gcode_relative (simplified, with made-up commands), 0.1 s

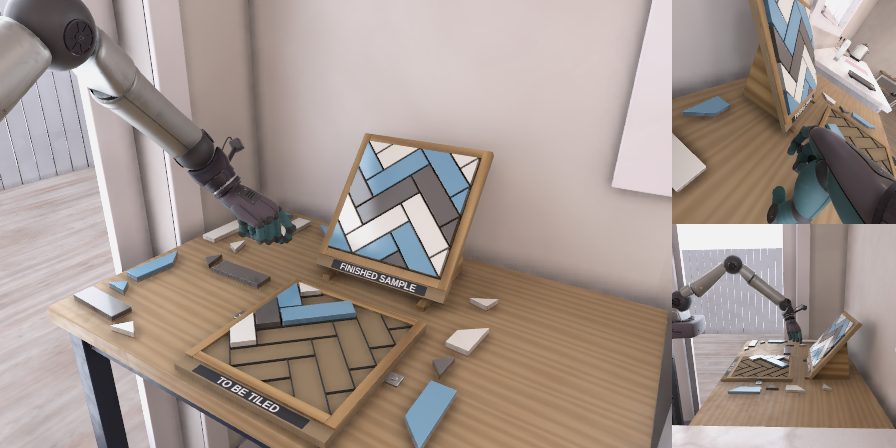R 692 -117 53, 20 1 -98, 6 -100 0, 30, tips 16 16 107, 16 78 107, 6 44 74, -10 40 66, -21 39 59. Base. Camera -106 -632 501, 84 38 -40, 41 -91 0

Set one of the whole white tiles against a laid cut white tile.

G91 G1 X9.5 Y9.4 Z0.5 A-0.1 B-0.8 C-2.5 S30.4
